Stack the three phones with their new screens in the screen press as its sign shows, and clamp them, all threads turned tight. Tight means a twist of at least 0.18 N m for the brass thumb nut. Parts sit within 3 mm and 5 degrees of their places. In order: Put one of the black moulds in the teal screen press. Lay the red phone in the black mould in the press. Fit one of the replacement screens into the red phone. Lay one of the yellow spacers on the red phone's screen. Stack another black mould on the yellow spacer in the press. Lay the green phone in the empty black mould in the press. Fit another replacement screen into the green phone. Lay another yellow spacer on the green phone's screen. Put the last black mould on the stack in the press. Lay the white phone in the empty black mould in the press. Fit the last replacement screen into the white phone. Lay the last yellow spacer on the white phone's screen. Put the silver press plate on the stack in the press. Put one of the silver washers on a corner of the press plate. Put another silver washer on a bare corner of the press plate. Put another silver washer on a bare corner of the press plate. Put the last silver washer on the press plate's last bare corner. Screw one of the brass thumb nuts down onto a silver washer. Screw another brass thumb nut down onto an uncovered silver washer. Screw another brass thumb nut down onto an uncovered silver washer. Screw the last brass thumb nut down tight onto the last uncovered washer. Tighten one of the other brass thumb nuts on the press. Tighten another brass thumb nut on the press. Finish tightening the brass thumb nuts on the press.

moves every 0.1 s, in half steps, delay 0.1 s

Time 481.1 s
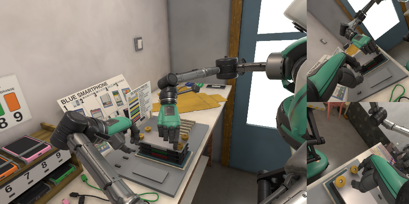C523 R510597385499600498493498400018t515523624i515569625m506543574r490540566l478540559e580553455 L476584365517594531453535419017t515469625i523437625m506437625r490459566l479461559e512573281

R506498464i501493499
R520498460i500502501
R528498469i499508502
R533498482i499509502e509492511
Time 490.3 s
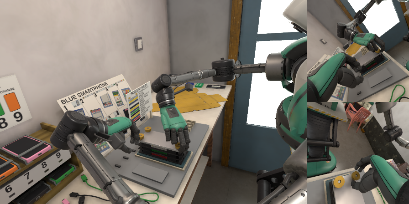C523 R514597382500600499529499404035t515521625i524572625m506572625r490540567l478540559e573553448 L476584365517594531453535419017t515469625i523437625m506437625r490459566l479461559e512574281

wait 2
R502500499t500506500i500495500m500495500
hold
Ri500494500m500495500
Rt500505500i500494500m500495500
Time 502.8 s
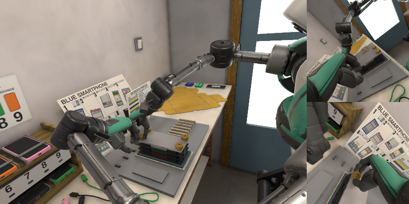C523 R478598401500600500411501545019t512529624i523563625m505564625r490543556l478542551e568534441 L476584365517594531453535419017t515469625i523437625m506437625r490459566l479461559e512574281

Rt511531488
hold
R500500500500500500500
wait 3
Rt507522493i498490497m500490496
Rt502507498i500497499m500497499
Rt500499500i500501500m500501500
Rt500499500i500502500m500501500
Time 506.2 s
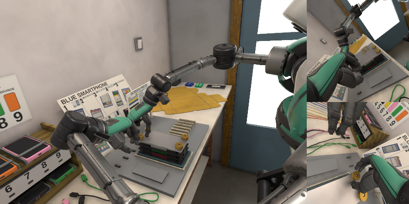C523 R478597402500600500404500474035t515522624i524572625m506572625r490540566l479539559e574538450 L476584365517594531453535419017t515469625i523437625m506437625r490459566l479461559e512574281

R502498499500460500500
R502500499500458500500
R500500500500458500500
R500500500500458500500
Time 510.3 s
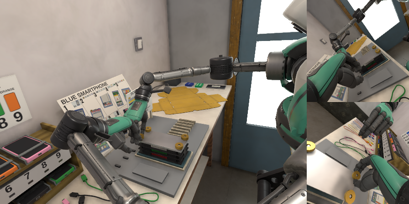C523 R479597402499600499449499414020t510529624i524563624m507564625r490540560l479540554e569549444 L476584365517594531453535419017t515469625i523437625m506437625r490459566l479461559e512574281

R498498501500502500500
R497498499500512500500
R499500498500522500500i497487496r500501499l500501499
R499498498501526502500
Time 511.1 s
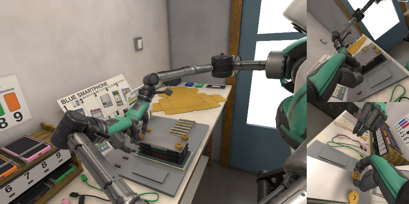C523 R479597402499600499431499427019t511529624i524562625m506564625r490542556l478542551e573548448 L476584365517594531453535419017t515469625i523437625m506437625r490459566l479461559e512574281

R498500501500526500500t513531488i497487495r499501500e508478509
R497500499500518500500
hold
Rt514531487
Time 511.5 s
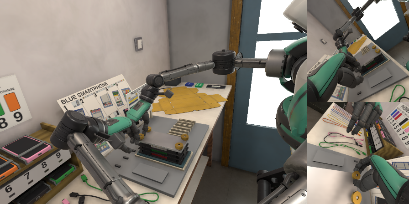C523 R479597401499600499421499439019t511529624i524562625m506564625r490543556l478542551e574544450 L476584365516594531453535419017t515469625i523437625m506437625r490459566l479461559e512573281

hold
Rt512524492i497490497m499488495
Rt504508498i499497499m500496498
Rt499500500i500501500m500501500
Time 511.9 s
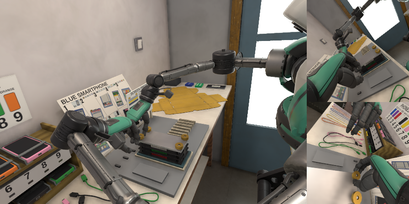C523 R479597401499600499420499440020t512528624i524563625m506564625r489543556l478542551e574544450 L476584365517594531453535419017t515469625i523437625m506437625r490459566l479461559e512574281

Rt499499500i500501500m500501500
Rt500499500i500502500m500502500
R501500502t501499500i500502500m500503500
Rt501495500i500506500m500506500r500499501l500499501
Rt503494500i500507500r500500503
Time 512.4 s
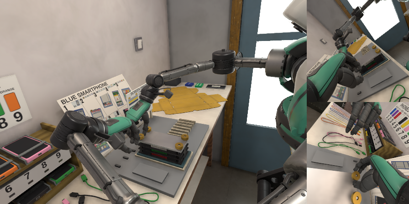C523 R478597401499600499420499440025t511525624i525565625m506566625r489543556l478542551e574544450 L476584365517594531453535419017t515469625i523437625m506437625r490459566l479461559e512573281

Rt503496500m500504500r500499504l501498505
Rt503499500i499502500r500500505l501499503
Rt502501500r500498505l501499506
Rr500500503
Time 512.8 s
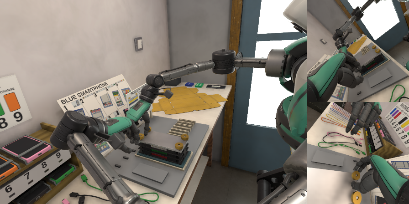C523 R478597402499600499420499440036t514520624i524572625m506572625r490542560l478540555e574544450 L476584365517594531453535419017t515469625i523437625m506437625r490459566l479461559e512573281

R502496499r500500502l501499504
R503478501500496500500r500500502l500500502
R504462502500492500500
R505468509501480502500
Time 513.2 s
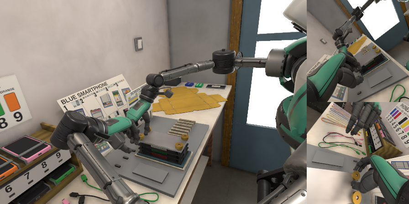C523 R479596402499600499420499439035t515521624i524571625m506572625r490541564l479539559e574544450 L476584365517594531453535419017t515469625i523437625m506437625r490459566l479461559e512573281

R507484512501468502500r500499501
R509496515500462500500l501500500
R509498515499460498500
R508498516500460500500
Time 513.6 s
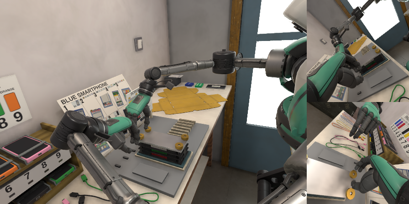C523 R480592404498600500434499425035t515521624i524571625m506572625r490540566l478539560e574545450 L476584365517594531453535419017t515469625i523437625m506437625r490459566l479461559e512573281

R509498515500460500500
R509498515500460500500
R509498515500460500500
R509500515500460500500
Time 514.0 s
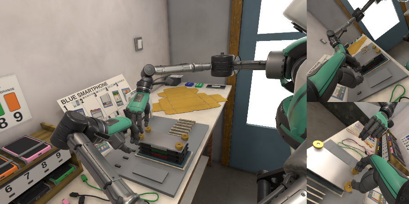C523 R482591407498600499457499410035t515521624i524571625m506572625r490540566l479539560e571547446 L476584365517594531453535419017t515469625i523437625m506437625r490459566l479461559e512573281

R509498515500462500500
R510498517502462499500
R510496517502460499500
R509496515500460500500
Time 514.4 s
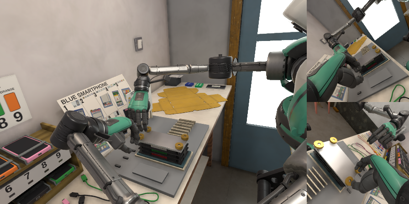C523 R484591410498600499484498401035t515521624i524571625m506572625r490540566l479539560e567548441 L476584365517594531453535419017t515469625i523437625m506437625r490459566l479461559e512573281

R508500514500462500500
R507510512500470500500
R505522509502478499500
R503530505502488499500
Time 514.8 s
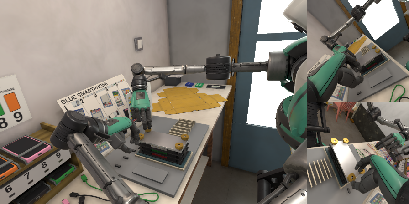C523 R485592413498600498510498400035t515521624i524571625m506572625r490540566l479539560e562546431 L476584365517594531453535419017t515469625i523437625m506437625r490459566l479461559e512573281

R501528502
R501518502
hold
R500500500
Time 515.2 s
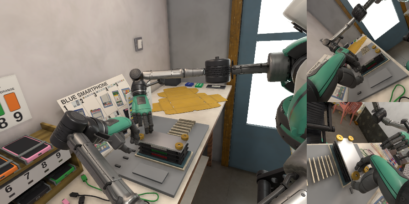C523 R486597414499600498515499401035t515521624i524571625m506572625r490540566l479539560e560547426 L476584365517594531453535419017t515469625i523437625m506437625r490459566l479461559e512573281

hold
hold
R500500500t500503500i500498500m500497500
Rt500505500i500496500m500495500
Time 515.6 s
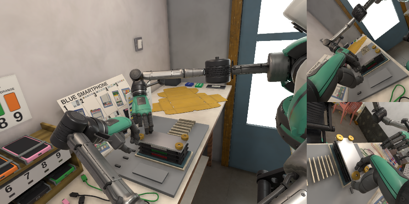C523 R485597414499600499515499401035t515521624i524571625m506572625r490540566l479539560e560547426 L476584365517594531453535419017t515469625i523437625m506437625r490459566l479461559e512573281

Rm500495500
R502500499t500504500i500496500m500495500
Rt500504500i500496500m500495500
Rt500499500i500496500m500495500
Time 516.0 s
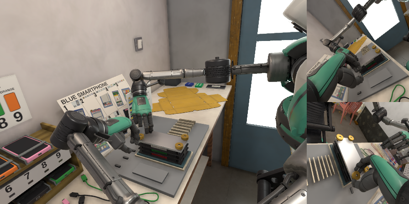C523 R486597414499600499515499401025t515526624i524567625m506566625r490540566l479539560e560548426 L476584365517594531453535419017t515469625i523437625m506437625r490459566l479461559e512573281

R500500500500504500500i500496500m500499500
R500500500500510500500t500502499i500501500m500499499
R499500503500522500500t501515497i499497499m500495498r500500499l500500499
R499500503500532500500t502523494i499491497m500489496r500500497l500500497
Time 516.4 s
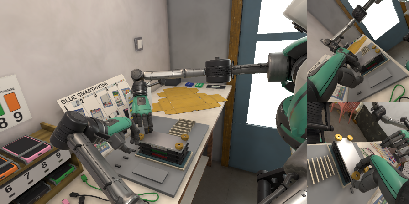C523 R485597414499600499510499401024t515525624i524565625m506564625r490540566l479539560e561548429 L476584365517594531453535419017t515469625i523437625m506437625r490459566l479461559e512573281

R501500502498536501500t502523494i499489497m499489496l501500497
R502498499498538501500i498488496m499488495r500500497e538506561
R502498499500538500500t502523492i498487496m499486494r500500497l501501498
R502498499500538500500t502522493i498489497m500488495l500500498
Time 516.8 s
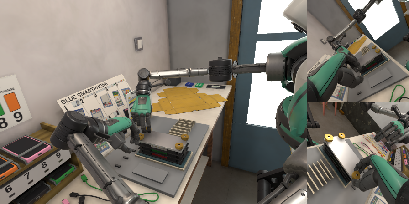C523 R485597414499600499484499401020t515528624i524564625m506563625r490540562l479539557e568551441 L476584365517594531453535419017t515469625i523437625m506437625r490459566l479461559e512574281

R502498499498538501500t503524492i498488496m500487495r500500497l500500498
R502500499498538501500t503522492i498489496m500488495r500501497l500500498
R502500499500538500500t503521493i498490497m500489495l500501498
R502498499500536500500t503524491i498489496m499487494r500501498l500501498
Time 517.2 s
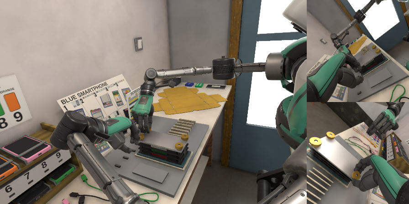C523 R485597414499600499459499409020t515528624i524563625m506563625r490540559l479540554e575552450 L476584365517594531453535419017t515469625i523437625m506437625r490459566l479461559e512574281

R500498500500536500500t503523493m499488495r500501498l500501498
R500498500500538500500t503526491i498488496m499487494e524486523
R500498500500538500500t503524492i498489496m500488495l500501499
R500498500500536500500t503521493i498490497m500489496r500501499l500501499
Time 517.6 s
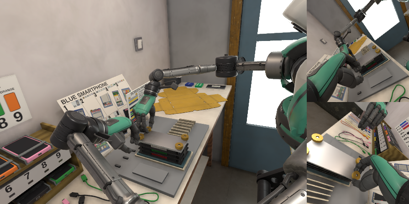C523 R486597414499600500436499423020t514528624i524564625m506563625r490541557l478541552e579550455 L476584365517594531453535419017t515469625i523437625m506437625r490459566l479461559e512574281

R502498499500522500500
R502498499500510500500r500501499
hold
Rt503524492i499488496m500487494
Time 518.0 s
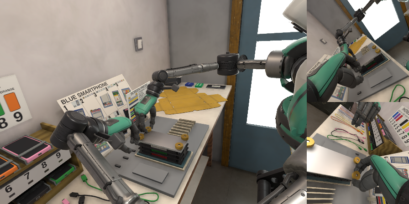C523 R486597414499600500426499433021t514528624i523564625m506563626r490542556l478542551e582549457 L476584365517594531453535419017t515469625i523437625m506437625r490459566l479461559e512574281

Rt504529489i498486495m500485493
R500498500500512500500t504530489i498485495
R500498500500524500500t504526491i498488496m499487494
R500498500500530500500t504522493i498490497m499488495r499501500
R500498500500530500500m499489495
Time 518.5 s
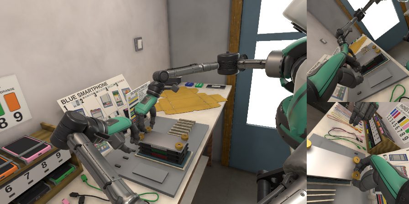C523 R485597414499600500421499439020t514528624i524563625m507563625r490543556l478542551e583548458 L476584365517594531453535419017t515469625i523437625m506437625r490459566l479461559e512574281

R500498500500530500500e506480506
R500498500500530500500t504525491i498489496m499487494
R500498500500530500500t505528490i498487496m499486494
R500498500500528500500t505530488i498486495m499485493
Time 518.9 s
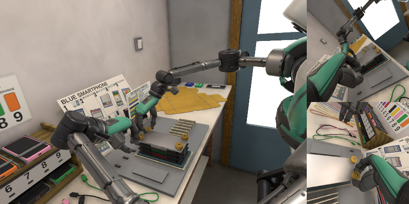C523 R485597414499600500410499457020t514528624i524563625m506563625r489543556l478542551e584545459 L476584365517594531453535419017t515469625i523437625m506437625r490459566l479461559e512574281

R500498500500518500500
hold
Ri497486495
hold
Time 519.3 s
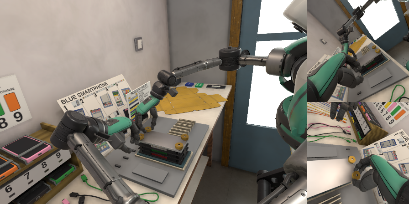C523 R486597414500600500405499469020t513528624i524563625m505563625r489543556l478542551e584543459 L476584365517594531453535419017t515469625i523437625m506437625r490459566l479461559e512574281

R500498500500502500500
R500498500500512500500
R500498500500524500500
R500498500502530499500e495484496
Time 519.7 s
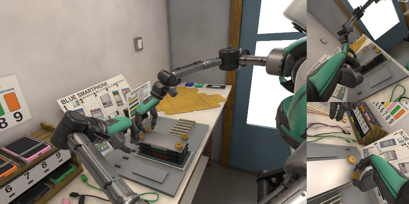C523 R486597414500600499404499471020t513528624i524563625m505563625r489543556l478542551e584543459 L476584365517594531453535419017t515469625i523437625m506437625r490459566l479461559e512574281

R500498500502530499500
R500498500500530500500t507530489
R499498503500530500500
R499498503500530500500
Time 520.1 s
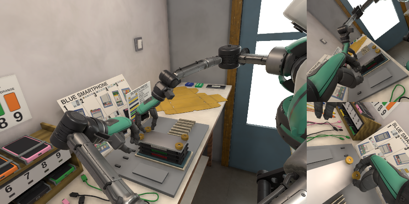C523 R486597414500600500400500491020t512528624i524563625m505563625r489543556l478542551e583541459 L476584365517594531453535419017t515469625i523437625m506437625r490459566l479461559e512573281

R501498502502528499500
R501498502500520500500t509531488
hold
hold
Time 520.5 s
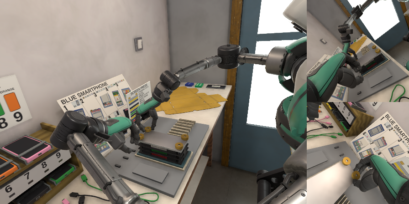C523 R486598414500600500400500509019t512528624i524563625m505562625r489543556l478542551e582540458 L476584365517594531453535419017t515469625i523437625m506437625r490459566l479461559e512573281

hold
R499498498502512499500e494490494
R499498498502520499500
R499498498500516500500t511530488i497485494m500487494
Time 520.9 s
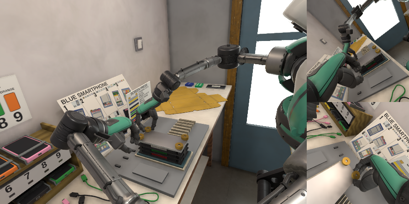C523 R486598415500600500401500513019t512528624i524563625m505562625r489543556l478542551e582540457 L476584365517594531453535419017t515469625i523437625m506437625r490459566l479461559e512574281

R500498500500508500500
hold
hold
Rt510524492i498488496m500490496
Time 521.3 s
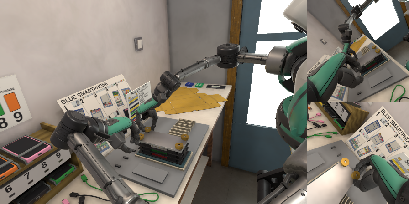C523 R486598415500600500402500520019t511528624i523563625m505562625r489543556l478542551e581539456 L476584365517594531453535419017t515469625i523437625m506437625r490459566l479461559e512574281

Rt503508498i499496499m500496499
Rt500499500i500501500m500501500
Rt500499500i500501500m500501500
Rt501499500i500502500m500502500
Rt501499500i500502500m500502500
Rt502495500i500506500m500506500r500499501l500499501
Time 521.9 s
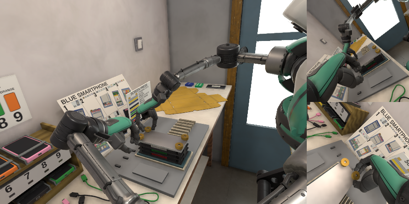C523 R485597414500600500402500520025t510525624i523566625m505564625r489543556l478542551e581539456 L476584365517594531453535419017t515469625i523437625m506437625r490459566l479461559e512574281

Rt503494500i500507500m500507500r500500503
Rt503496500i500504500r500499505l501498505
Rt502499500m501503500r501497505l501499503
Rt502501500r500498506l501499506
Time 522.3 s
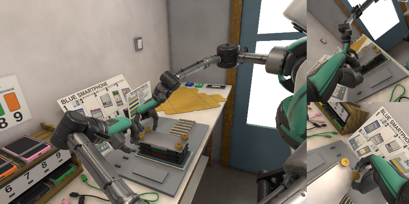C523 R485597414500600500402500520036t514520624i523572625m505571625r490542560l478540554e581539456 L476584365517594531453535419017t515469625i523437625m506437625r490459566l479461559e512574281

Rr500500503
Rr500501503l501499504
R502500499500496500500r500500502l500500502
R502500499500492500500
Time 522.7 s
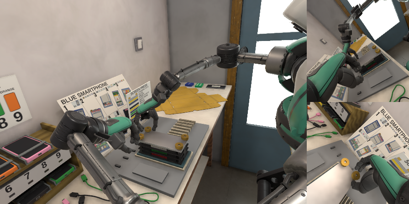C523 R485597414500600500402500520035t515521624i523571625m506572625r490541565l479539559e581539456 L476584365517594531453535419017t515469625i523437625m506437625r490459566l479461559e512574281

R500500500500488500500
R500498500500484500500
R500498500500476500500l501500500
R500500500501466502500
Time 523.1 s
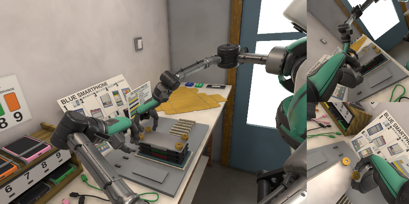C523 R486597414501600500401501510035t515521624i523571625m506572625r490541566l478539559e581539457 L476584365517594531453535419017t515469625i523437625m506437625r490459566l479461559e512574281

R500500500498462501500
R502500499498460501500
R502500499500460500500
R500500500500458500500e504506502
